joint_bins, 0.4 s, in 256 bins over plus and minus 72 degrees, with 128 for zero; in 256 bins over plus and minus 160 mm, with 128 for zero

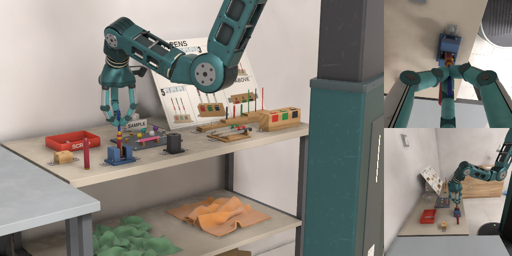R joints -4 16 97 -26 -85 -141, 509 -17 112, -3 2 -100, -77 64 3, 0, tips 0 -6 151, 8 5 151, -8 5 151. Torso joints 714. Base. Camera -514 1266 504, 51 -82 -24, -85 -53 0

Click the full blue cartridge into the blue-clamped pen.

128 128 126 128 130 129 26 128 129 127 128 129 129 128 128 128 128 128 128 128
